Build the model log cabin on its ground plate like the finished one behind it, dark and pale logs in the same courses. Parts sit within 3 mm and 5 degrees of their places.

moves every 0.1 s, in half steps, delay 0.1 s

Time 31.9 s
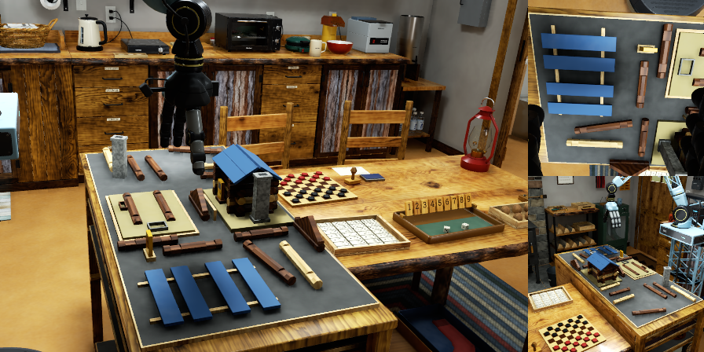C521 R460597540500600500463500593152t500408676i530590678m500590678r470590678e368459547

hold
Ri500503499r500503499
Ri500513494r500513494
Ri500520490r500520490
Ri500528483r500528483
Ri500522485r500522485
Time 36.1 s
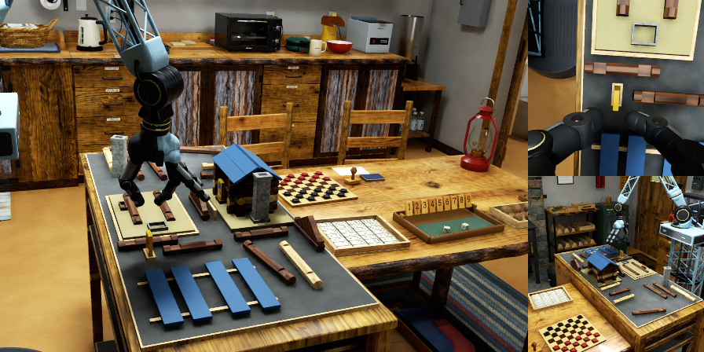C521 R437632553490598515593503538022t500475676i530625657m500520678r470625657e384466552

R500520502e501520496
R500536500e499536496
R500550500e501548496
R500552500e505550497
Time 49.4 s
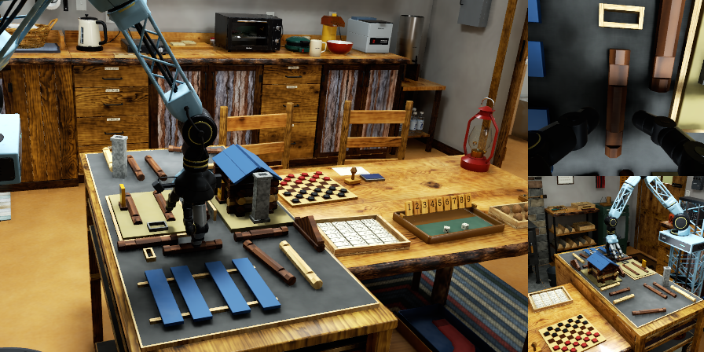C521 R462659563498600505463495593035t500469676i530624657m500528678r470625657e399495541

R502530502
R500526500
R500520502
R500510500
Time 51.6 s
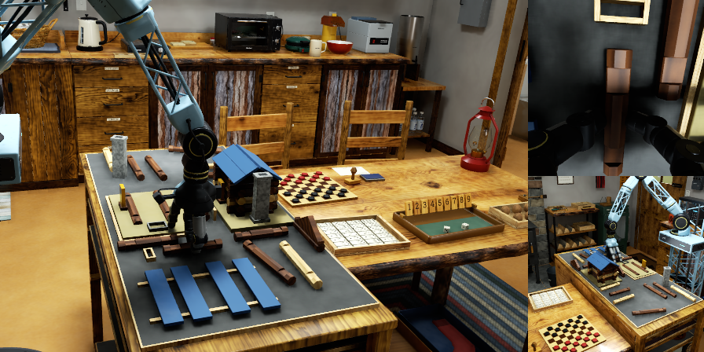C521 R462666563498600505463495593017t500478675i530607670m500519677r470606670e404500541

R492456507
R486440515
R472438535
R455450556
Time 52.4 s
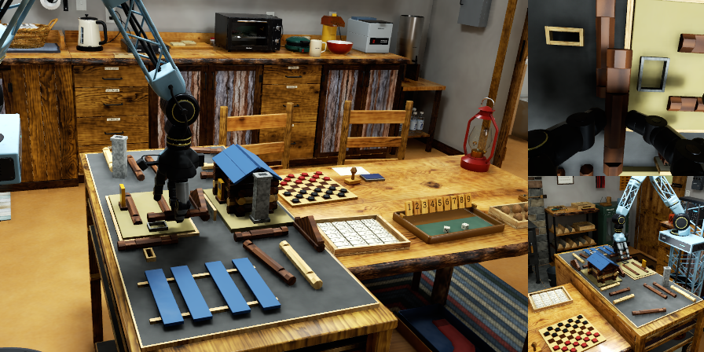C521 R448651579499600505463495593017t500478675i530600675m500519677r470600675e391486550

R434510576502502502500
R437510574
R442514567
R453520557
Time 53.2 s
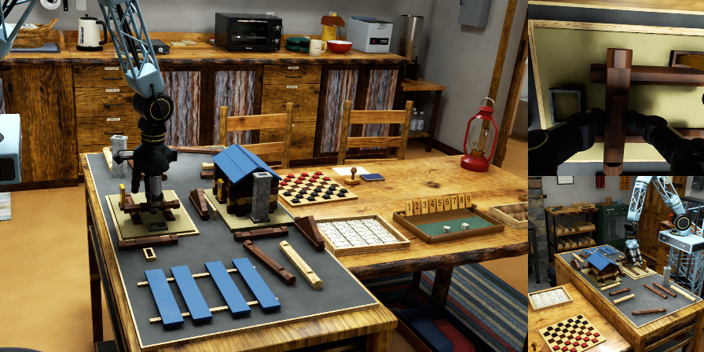C521 R429657600498600505464495593017t500478675i530600675m500519677r470600675e391483568

R500500500
hold
R500500500
R502504500
R502508500
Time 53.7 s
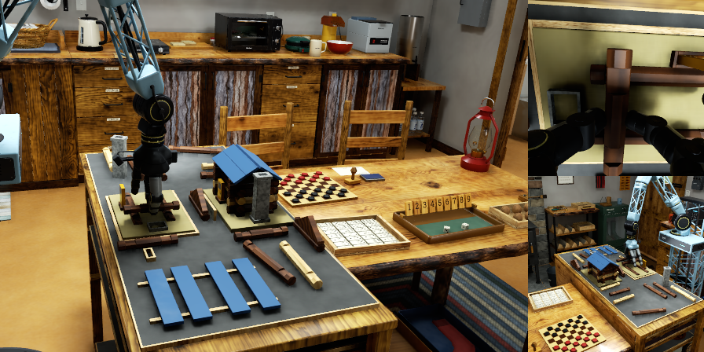C521 R429658600498600505464494593017t500478675i530600675m500519677r470600675e392484568

R502510500
R502510500500498500500
R502512500
R502512500
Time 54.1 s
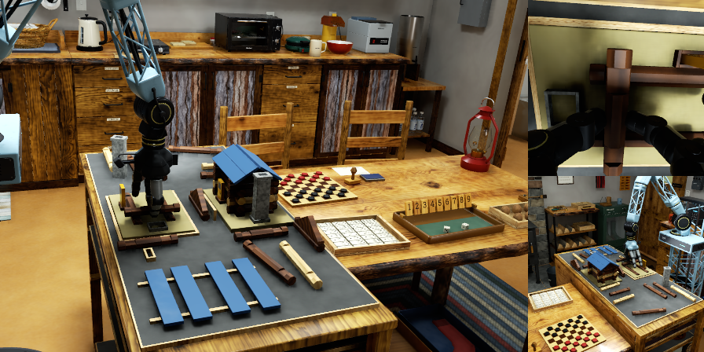C521 R430660600498600505464494593017t500478675i530600675m500519677r470600675e394485568

R500512500
R500510500
R498508500
R500506500t500517493m500473488
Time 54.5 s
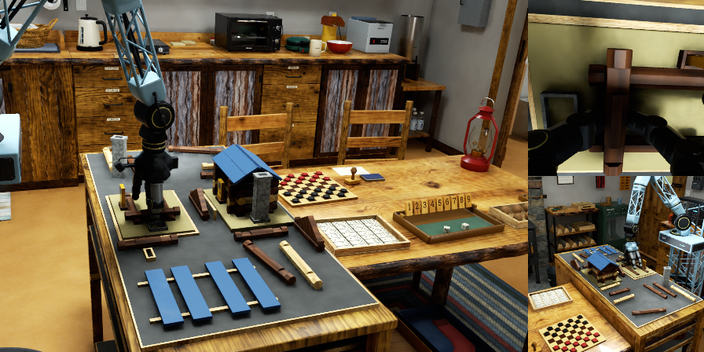C521 R430662600498600505463494593017t500478675i530600675m500519677r470600675e396486569

R500504500t500506498m500490497
Rt500499500m500500501
Rm500501500
Rt500499500
Rm500500499
Rt500497500m500502499
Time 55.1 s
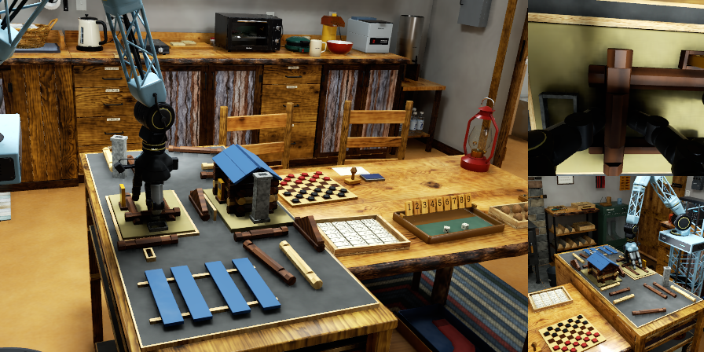C521 R430663600498600505463494593021t500477675i530600675m500521678r470600675e397487570

Rt500495500m500503499
Rt500495500
Rt500495500
hold
hold
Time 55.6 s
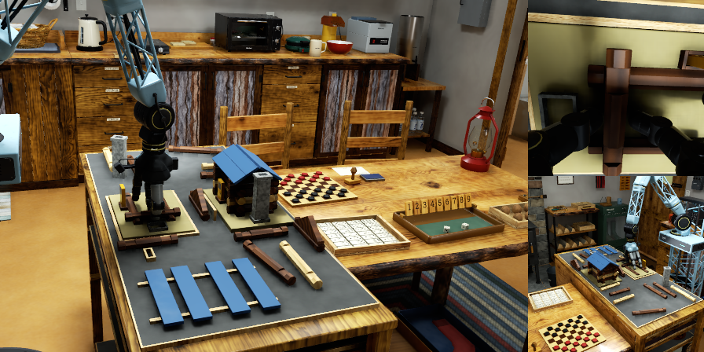C521 R430663600498600505463494593028t500473675i530600675m500524677r470600675e397487570

hold
R500488500
R500474500
R501446504t500501501i500508495m500501501r500508495
R505426513t500499501i500514491m500504501r500514491
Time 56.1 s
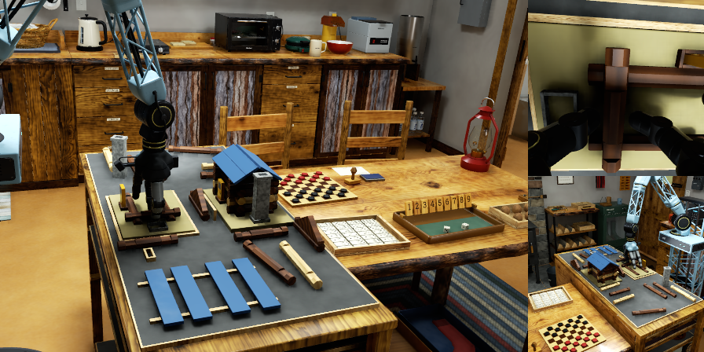C521 R430660600498600505464494593030t500471675i530600675m500524677r470600675e395485569

R517418536i500515490r500519487
R528422561i500515489r500515489
R541438587i500512491r500511491
R544452598t500499500i500509493r500507494
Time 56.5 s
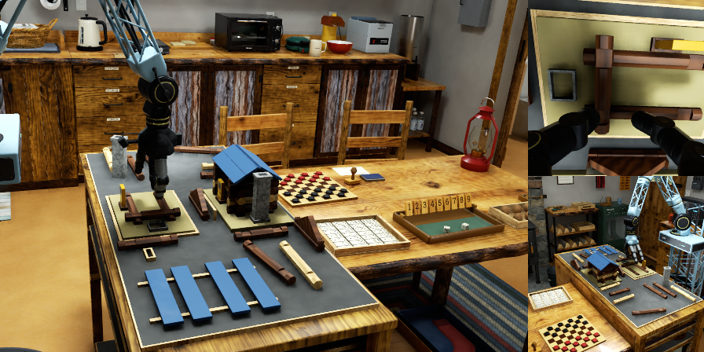C521 R433645607498600505463495593034t500470676i530615665m500528678r470617663e384478568

R545468604502500500500i500505496
R546476606502502500500
R546480606
R548482607r500501499
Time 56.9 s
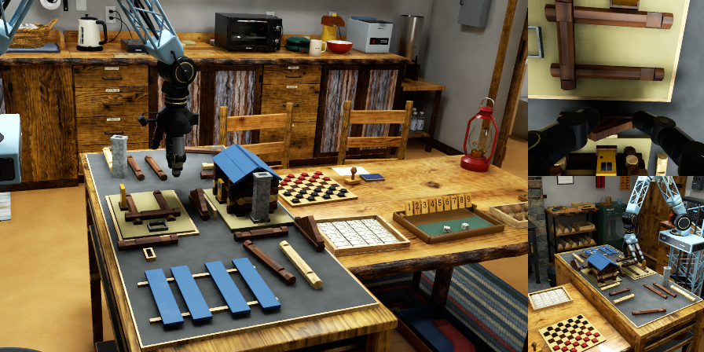C521 R441637628497600505464494593035t500470676i530624658m500528678r470624658e387480576

R547484606502500500500
R546484606
R547488606
R548492609502500498500
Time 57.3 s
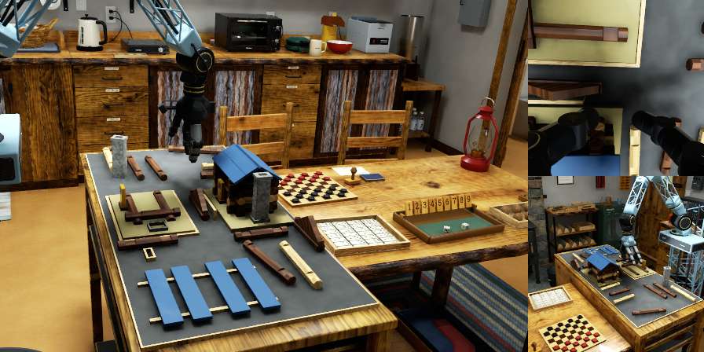C521 R450633649497600506464493593035t500470676i530624657m500528678r470624657e394485585

R548500609
R546510606
R545524604502502498500
R544538600
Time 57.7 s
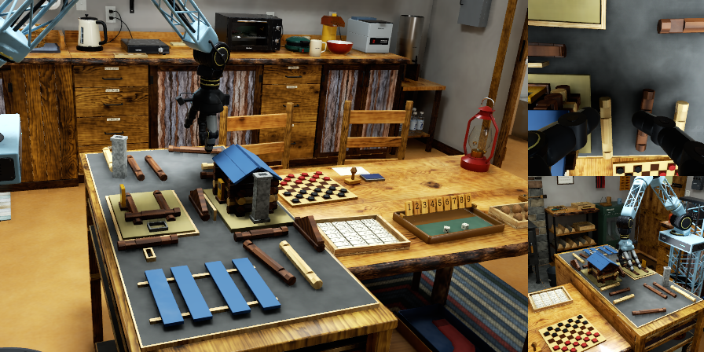C521 R459633672496600506464493593035t500470676i530624657m500528678r470625657e403494597

R539560586502500498500
R531578572
R520588549
R512584527
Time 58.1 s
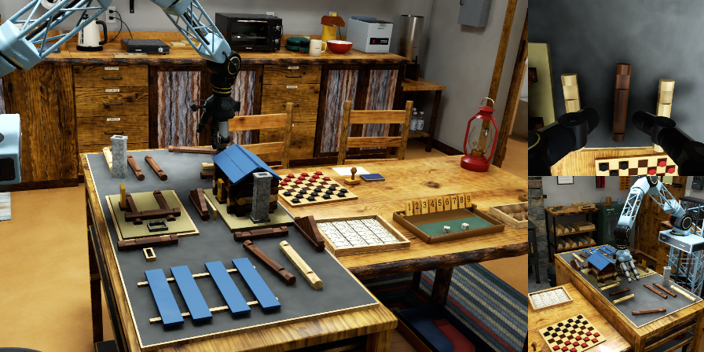C521 R467644690496600507465492593035t500470676i530624657m500528678r470625657e413508610

R506564510
R502540502
R500518500
hold
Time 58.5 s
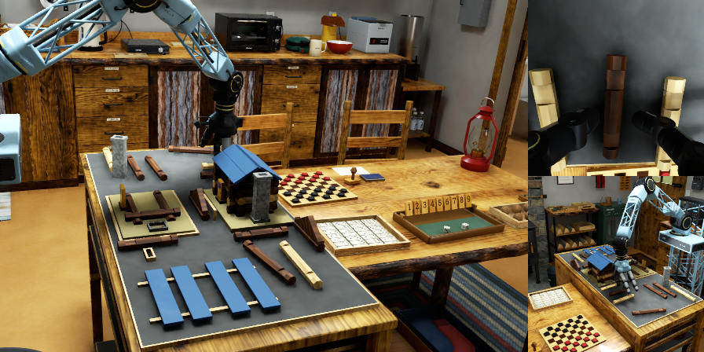C521 R469658694497600507465492593035t500470676i530624657m500528678r470625657e418517616

hold
hold
hold
R500510500
R500520498500502500500
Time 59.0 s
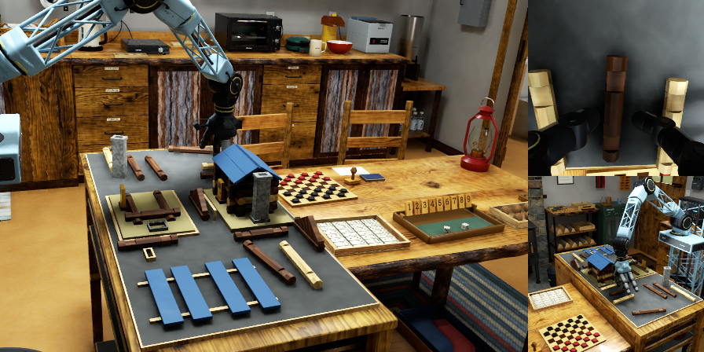C521 R469658694497600508465492593035t500470676i530624657m500528678r470625657e418517616

R500528498
R500528500502502500500
R500526500
R500520500
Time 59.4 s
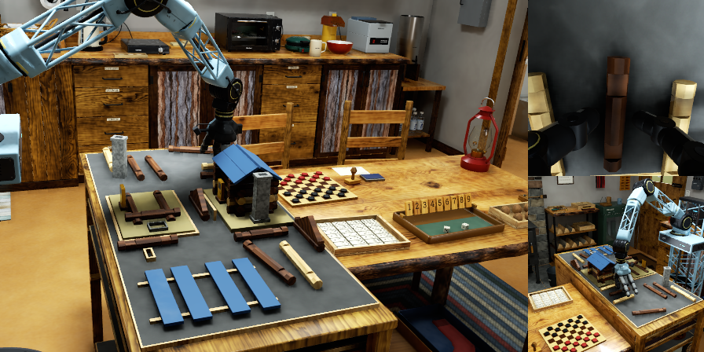C521 R469663694497600508466491594035t500470676i530624657m500528678r470625657e419520617

hold
hold
R500502500t500503500m500497500
Rt500506500m500493500
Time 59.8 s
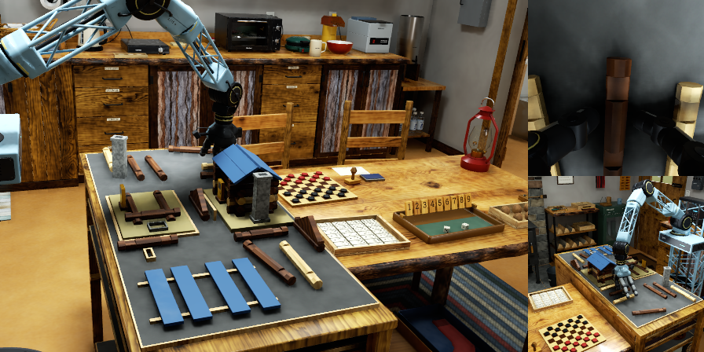C521 R469665694497600509466491594035t500470675i530624657m500528678r470625657e420521617

Rt500509500m500490500
Rt500506500m500495500
Rm500495500
Rt500503499m500492497r500499501
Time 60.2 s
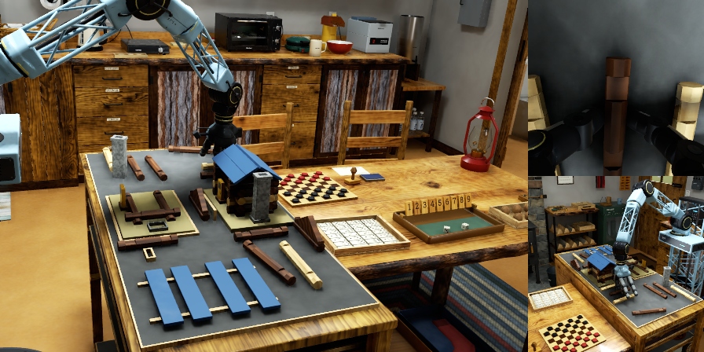C521 R469666694497600508466491594022t500476676i530624657m500521678r470625657e420521617

Rt500514494i500497503m500475489r500495504
Rt500525489i500493506m500462480r500493506
Rt500526488i500491508m500462479r500492506
Rt500526488i500492506m500462479r500492506
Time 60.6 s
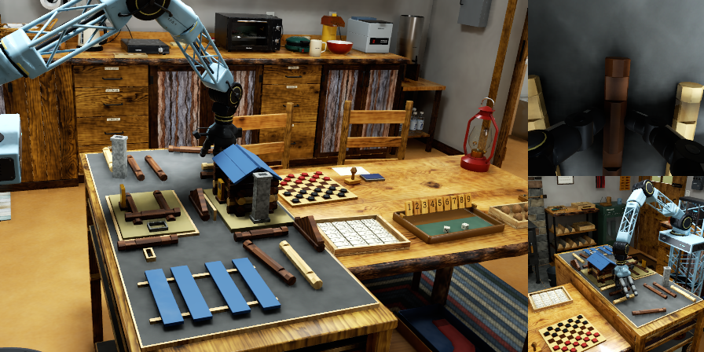C521 R469666694497600509466491594017t500477675i530622660m500518677r470621660e420521617

Ri500491506r500492506
Ri500494504r500492505
Ri500498501r500492505
R500494500r500492505
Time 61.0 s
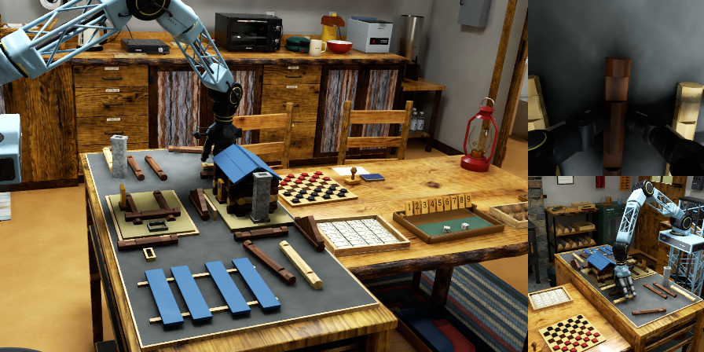C521 R469666694497600509466491594017t500478675i530606671m500518677r470611667e420521617

R500484500r500492504
R490472490r500492504
R473464472i500505497r500493504
R454466449e476446460
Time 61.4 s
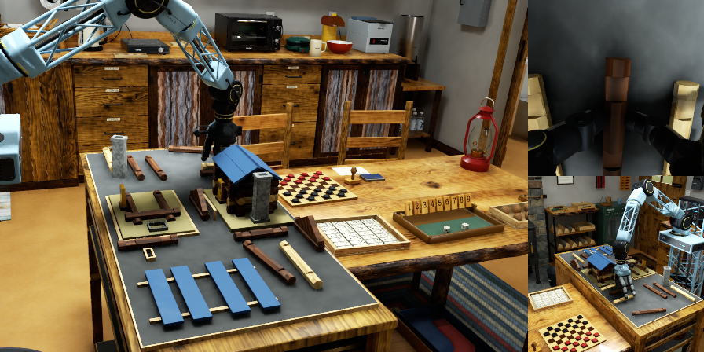C521 R468663694497600509466491594017t500478675i530603674m500518677r470601672e419519616

R439474432r500495503e471440453
R431484422e467440454
R428490419498498502500e462444459
R426492418e461448461
